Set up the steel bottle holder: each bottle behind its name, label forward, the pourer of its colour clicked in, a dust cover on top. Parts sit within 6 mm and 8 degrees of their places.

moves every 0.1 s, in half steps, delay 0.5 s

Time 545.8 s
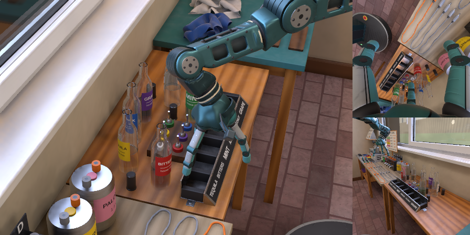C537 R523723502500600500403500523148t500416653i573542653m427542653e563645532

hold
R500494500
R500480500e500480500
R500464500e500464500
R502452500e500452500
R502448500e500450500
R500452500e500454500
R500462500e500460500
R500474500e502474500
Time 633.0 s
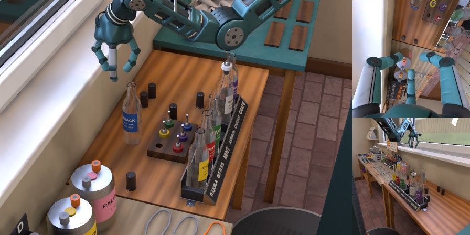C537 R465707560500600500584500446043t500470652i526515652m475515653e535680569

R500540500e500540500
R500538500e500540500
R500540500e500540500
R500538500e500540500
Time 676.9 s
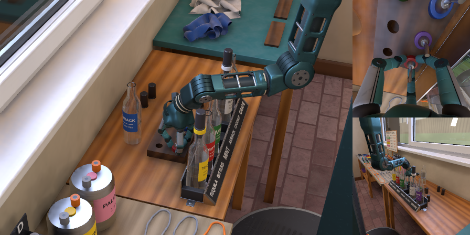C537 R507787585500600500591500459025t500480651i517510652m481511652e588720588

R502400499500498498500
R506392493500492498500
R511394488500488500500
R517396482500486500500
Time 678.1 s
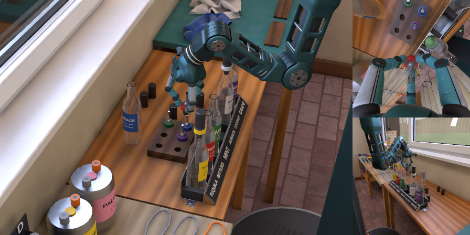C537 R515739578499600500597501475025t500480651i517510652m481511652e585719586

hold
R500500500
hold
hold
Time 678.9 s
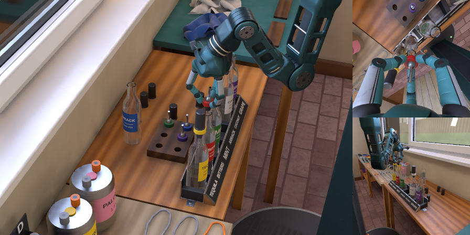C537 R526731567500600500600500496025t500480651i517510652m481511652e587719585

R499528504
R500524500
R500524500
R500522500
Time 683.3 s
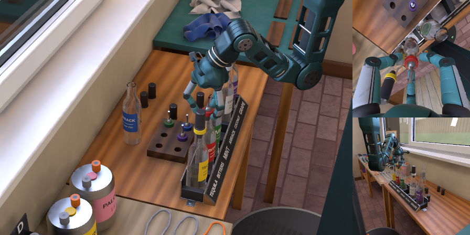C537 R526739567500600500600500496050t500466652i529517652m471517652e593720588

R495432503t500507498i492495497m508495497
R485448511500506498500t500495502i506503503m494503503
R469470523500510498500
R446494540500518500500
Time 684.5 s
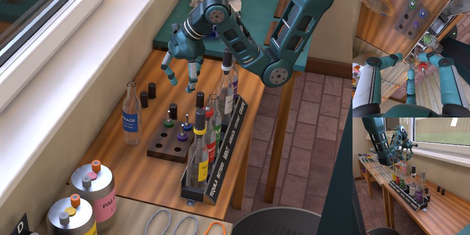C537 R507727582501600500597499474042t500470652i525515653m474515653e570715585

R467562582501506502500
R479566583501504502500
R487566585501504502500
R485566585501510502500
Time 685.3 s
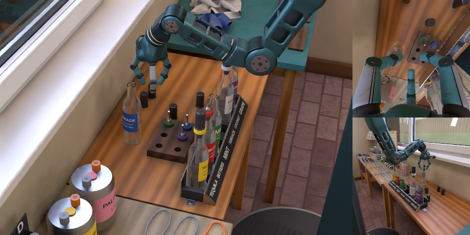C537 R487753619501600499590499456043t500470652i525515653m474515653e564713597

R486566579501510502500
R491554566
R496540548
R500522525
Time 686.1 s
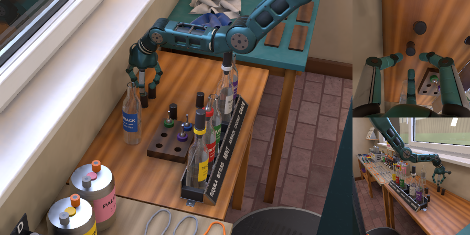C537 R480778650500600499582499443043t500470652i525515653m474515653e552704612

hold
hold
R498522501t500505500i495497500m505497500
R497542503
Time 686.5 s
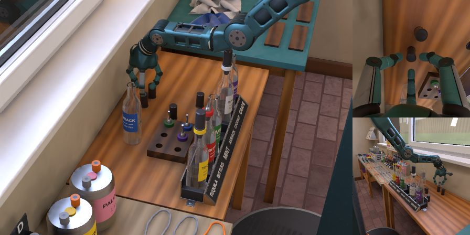C537 R480778650500600500582500443043t500470652i525515653m474515653e552703612

R498546501i495497500m505497500
R500542502t500505500i495497500m505497500
R500524500i495497500m505497500
R500506500t500504501i495497500m505497500
Rt500505500i495497499m505497499
Rt500505498i493496496m507496496
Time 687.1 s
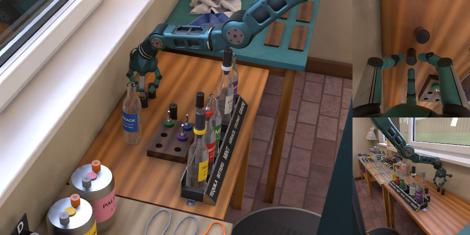C537 R480784650500600500582500443034t500474652i522512653m478513653e548700614

Rt500515492i480488488m520488488
Rt500525485i469482477m531482477
Rt500527483i466480473m533481474
Rt500526485m532481475
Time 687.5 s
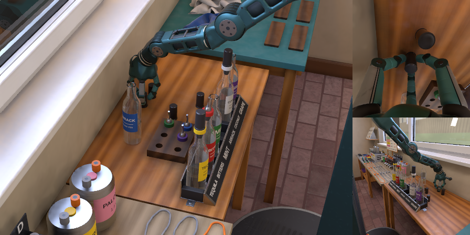C537 R480789650500600500582500443025t500478653i518510653m482510653e546697616

Rt500526485
hold
R500498500m532482476
R500480500
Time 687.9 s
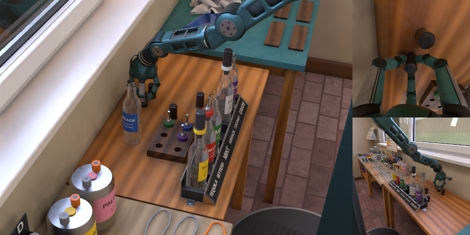C537 R480789650500600500582500443021t500480652i516509652m485509652e546697615

R500458500500502500500
R502444499500504500500
R505440497500508500500
R509450496500516500500
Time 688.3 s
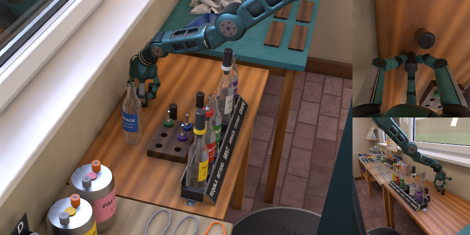C537 R480789650500600500582500443021t500481651i516509652m485509651e546697615

R512466495500522498500
R512480493499528498500
R515490491498532500500
R517496492500532500500
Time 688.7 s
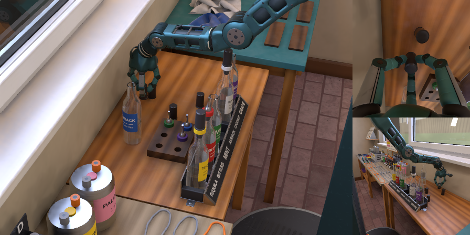C537 R480777650499600500580501440021t500481651i516509652m485509651e553704612

R517500492500530500500
R514502493500524498500
R510502494500518498500
R505502497
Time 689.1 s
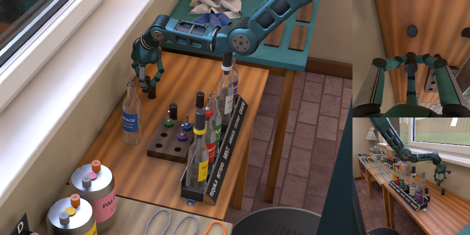C537 R483772649500600500566500425021t500481651i516509652m485509651e555706609

hold
R500500500500500500500
hold
hold
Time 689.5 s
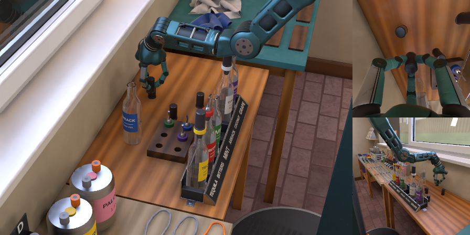C537 R486772647500600500551500414021t500481651i516509652m485509651e556707607

R500490500e500492500
R500476500e500476500
R500462500e500464500
R500450500e502460499
R502452500e502460499
R500458500i467480474m532483477e500460500
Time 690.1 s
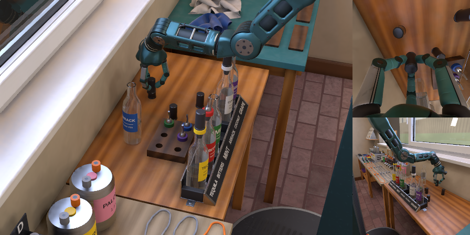C537 R487772647500600500550500413021t500481651i516509652m485509651e556707607

R500460500e500460500
R500460500e500460500
R500460500e500460500
R500468500e500460500
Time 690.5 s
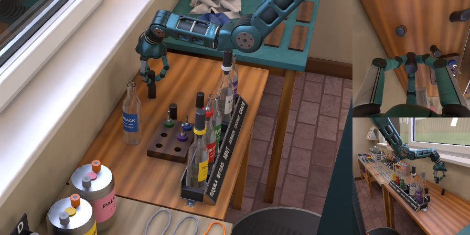C537 R487762647500600500550500413021t500481651i516509652m485509651e557699607

R500482500e498466500
hold
hold
hold
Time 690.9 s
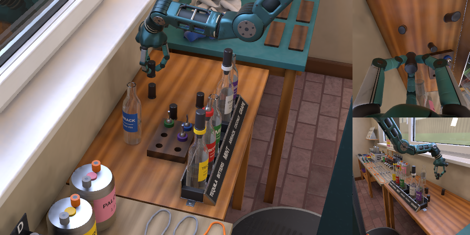C537 R487754647500600500550500413021t500481651i516509652m485509651e557690607

hold
R503496497
R512486478500496500500
R522476456500492500500i467479473m531483477
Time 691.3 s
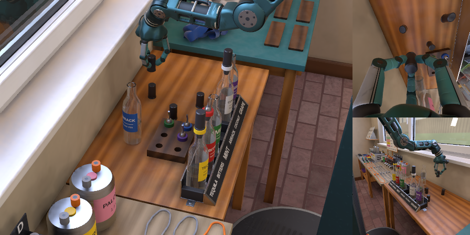C537 R487751647500600500550500413021t500481651i516509652m485509651e556685607

R533464434500486500500t500526484i467479473m531483477
R539456421500484500500i467479473m531483477
R543452414500482500500i467479474
R543452412499482498500i467479474
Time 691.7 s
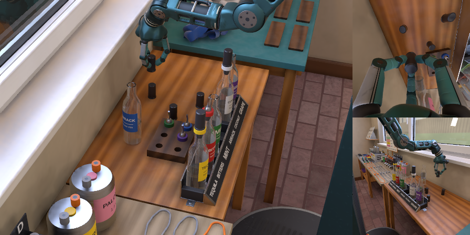C537 R488749645500600500551500414021t500481651i516509652m485509651e558687606

R543452412499482498500i467479474m532483478
R543452414499482498500i467479474m532483478
R543454414499482498500i467479474m532483478
R543454412498482500500i467479474m532483477
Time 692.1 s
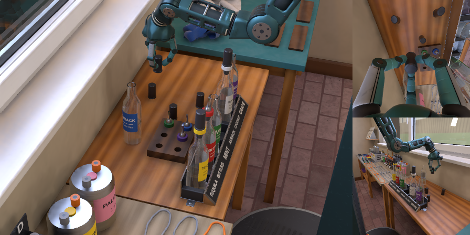C537 R496740629499600501560501420020t500481651i516509652m485509651e570693598

R544456410498482500500i467479474m532483477
R544458410499482498500i467479474m532483477
R544460410499482498500i467479474m532483477
R544464408499482498500i467479474m532483477
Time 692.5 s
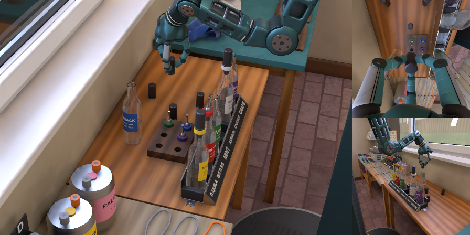C537 R504731612499600501570501428020t500481651i516509652m485509652e579696592

R547476407499482498500i467479474m532483477
R544486408499482498500i467479474m532483477
R536496423498486500500t501526485i467479474m532483477
R527502443498490500500t501526485i467479474m532483477
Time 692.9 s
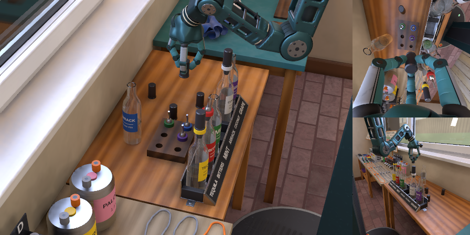C537 R515720590499600500580501440020t500481651i516509652m485509652e585697588

R514504470499494498500t501526485i467479474m532483477
R504502491t501526485i467479474m532484477
Rt501526485i467479474m532484477
Rt501526485i467479474m532484477
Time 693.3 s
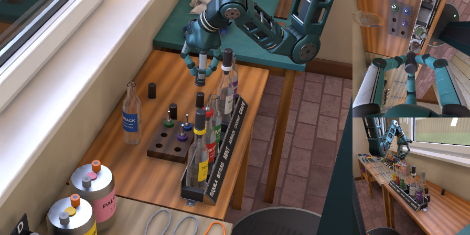C537 R524717571499600500587501450020t500481651i516509652m485509652e588698585

Rt501526485i467479474m532484477
Rt501526485i467479474m532484477
Rt501526485i467479474m532484477
Rt501526485i467479474m532484477
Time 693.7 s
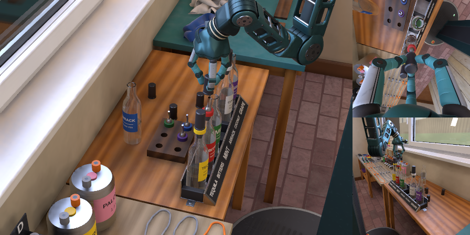C537 R526717567500600500588500453020t500481651i516509652m485509652e589698585

Rt501526485i467479474m532484477
Rt501526485i467479474m532484477
R500502498t501526485i467479474m532484477
R501508494t501526485i467479474m532484477
R504518493t501526485i467479474m532484477
R503530495t501526485i467479474m532484477
R500538500t501526485i467479474m532484477
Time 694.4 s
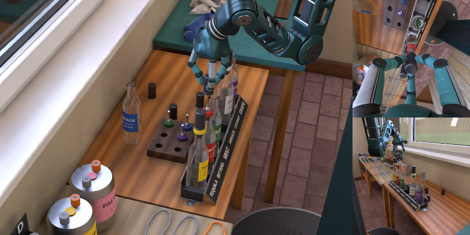C537 R526717567500600500588500453020t500481651i516509652m485509652e589698585

R500540502t501526485i467479474m532484477
R500538502t501526485i467479474m532484477
R501534502t501526485i467479473m532484477
R502526500t501526485i467479473m532484477
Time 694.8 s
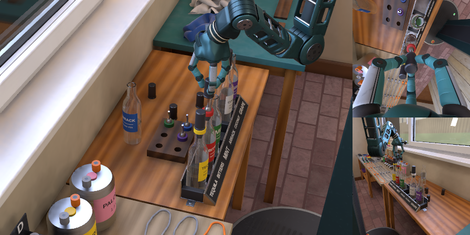C537 R527722566500600500588500453020t500481651i516509652m485509652e591698586

R500514500t501526485i467479473m532484477
Rt501526485i467479473m532484477
Rt501526485i467479473m532484477
Rt501526485i467479473m532484477
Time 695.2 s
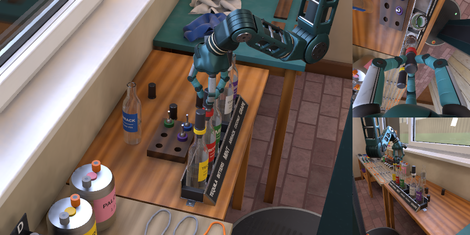C537 R527730566500600500588500453020t500481651i516509652m485509652e595698588

Rt501520489i474483481m525488484
Rt500507497i490494495m509495496
R500498500t500499500i501500500m499500500
Rt500499500
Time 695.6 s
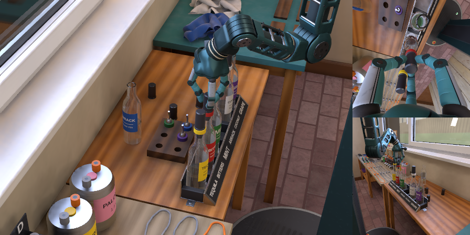C537 R527731566500600500588500453022t500480651i517510652m484509652e595698588

Rt500499500i501501500m499501500
Rt500498500i501501500m499501500
Rt500495500i506503500m494503500
Rt500491500i508505500m491505500
Rt500494501i506504500m493504500
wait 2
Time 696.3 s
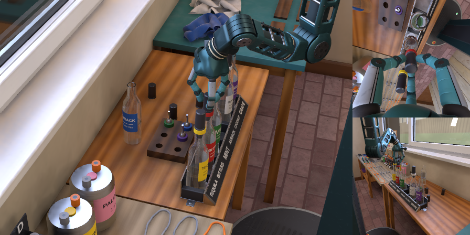C537 R527731566500600500588500453027t500477652i519511653m482510652e595698588

R500474500
R498446500
R492438500500506500500
R485444500500512500500m499500500
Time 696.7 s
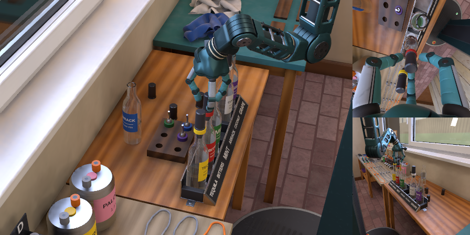C537 R527731566500600500588500453043t500470653i526515653m475515652e595698588

R473458501500522500500
R460474502500530500500
R452490500500536498500
R449502499502538499500
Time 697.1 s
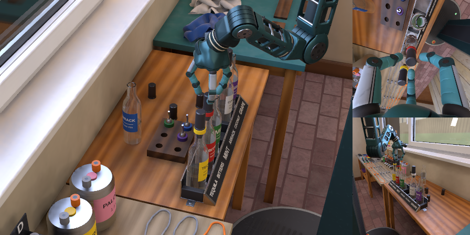C537 R526720566500600500587500450043t500470653i526515653m474515653e591698586

R444512500502538500500
R441520497500538502500
R437524496500538502500
R433528495500538500500
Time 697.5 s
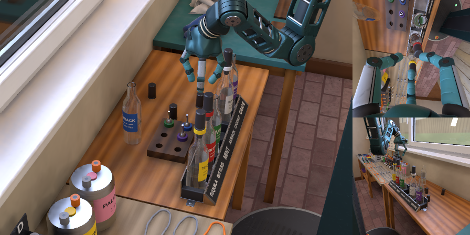C537 R517716567500600500572500431043t500470653i526515653m474515653e579696580

R432528491500538500500
R435524490500538502500
R438520491501536502500
R443516490500536500500
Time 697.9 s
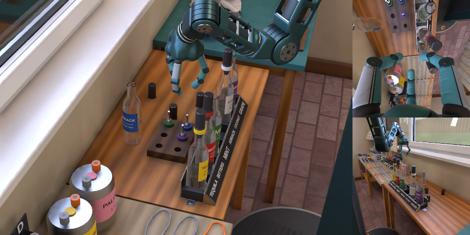C537 R505720566500600500552500415043t500470653i526515653m474515653e568692576

R447514489500538500500
R449510489500538502500
R453506488500538502500
R457504489500536500500
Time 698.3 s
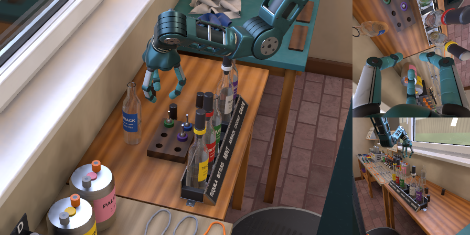C537 R491725564500600500526500403043t500470653i526515653m474515653e554684572

R467502492500530500500
R477500494500522500500
R488498497500512500500
hold
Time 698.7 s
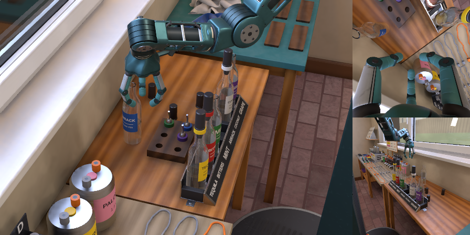C537 R479728562500600500497500400043t500470653i526515653m474515653e540672568

hold
hold
hold
hold
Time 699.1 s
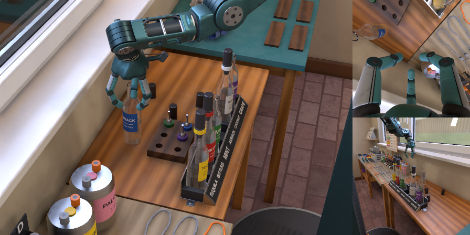C537 R474728560500600500480500402043t500470653i526515653m474515653e531660565

hold
R500506523500496500500
R498510547500490500500
R496516571500486502500
R496520588500482502500
R498524597500480500500
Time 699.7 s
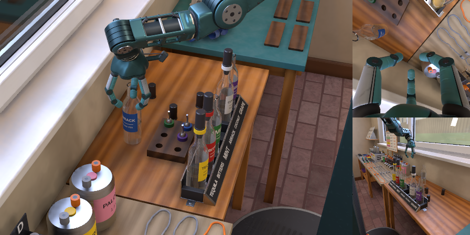C537 R474728560500600500480500402043t500470653i526515653m474515653e532661565

R496522598500480500500
R497522594500480500500
R498522590502480500500
R498518574502484500500
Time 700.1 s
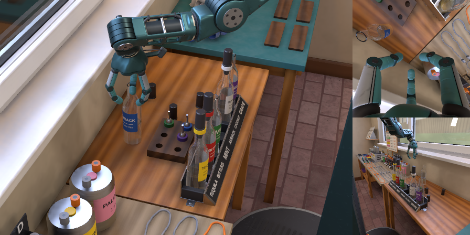C537 R473731575500600500490500400043t500470653i526515653m474515653e535669574

R497512553501490502500
R499508527
R500502506500498500500
hold
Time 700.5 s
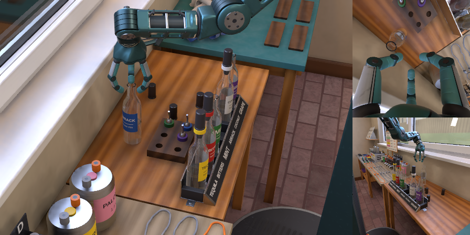C537 R473735593500600500504500400043t500470653i526515653m474515653e539674584

hold
R500500500
hold
hold
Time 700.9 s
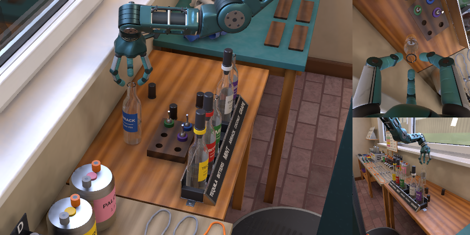C537 R472738603500600500511500401043t500470653i526515653m474515653e540676588

R500518500t500506500i495497500m505497500
R500538500
R500542500t500506500
R500536502t500506500i495497500m505497500
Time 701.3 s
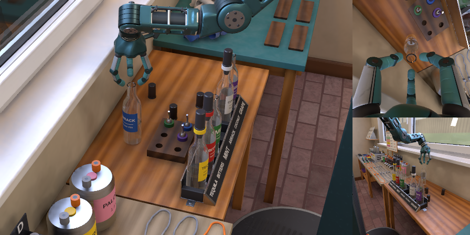C537 R472738603500600500511500401043t500470653i526515653m474515653e540676588

R501522502t500506500i495497500m505497500
R502508500t500506500
Rt500506500i499500500m505497500
Rt500506497i493496496m507496496
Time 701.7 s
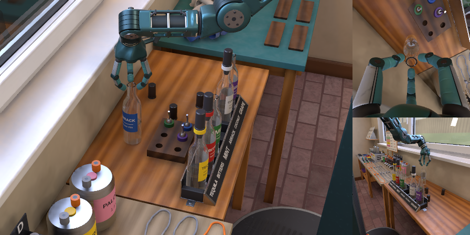C537 R472744603500600500511500401033t500476653i521512653m478513653e539675588

Rt500516492i479488488m521488488
Rt500524485i469482478m531482478
Rt500519489i474485484m525486484
R500498500
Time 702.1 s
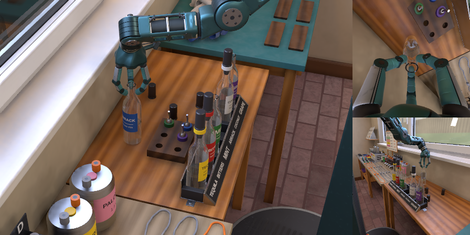C537 R472747603500600500511500401024t500481653i519511653m481511653e538674588

hold
hold
hold
hold
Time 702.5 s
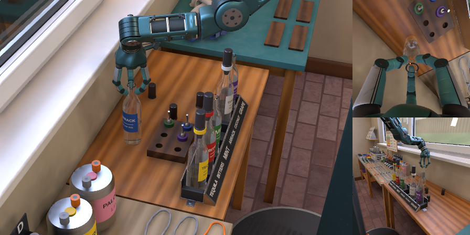C537 R472747603500600500511500401020t500484652i517510652m483510652e539674588

R498496500
hold
hold
R500470502t500520489i471484481m528485481
